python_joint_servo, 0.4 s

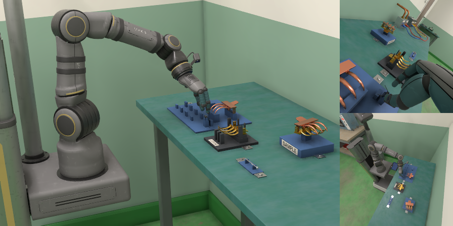R joints 46 -6 56 119 -42 62 119, 435 -39 862, 25 -2 -97, 9 -99 5, 10, tips 13 23 104, 13 55 106, 5 37 62. Torso joints 358. Base. Camera -163 -1524 1399, 30 90 -32, 94 -33 -5
arm.servo_j([0.798, -0.101, 0.978, 2.078, -0.727, 1.077, 2.085])
arm.gripper.move(0.010)
arm.move_thumb(0.013, 0.023, 0.104)
arm.move_index(0.013, 0.055, 0.106)
arm.move_middle(0.005, 0.037, 0.062)
torso.move(0.358)
base.move(0.000, 0.000, 0.000)

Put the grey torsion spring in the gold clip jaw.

arm.servo_j([0.790, 0.016, 1.027, 2.028, -0.785, 1.215, 2.309])
arm.gripper.move(0.011)
arm.move_thumb(0.012, 0.023, 0.104)
arm.move_index(0.013, 0.056, 0.106)
arm.move_middle(0.005, 0.037, 0.063)
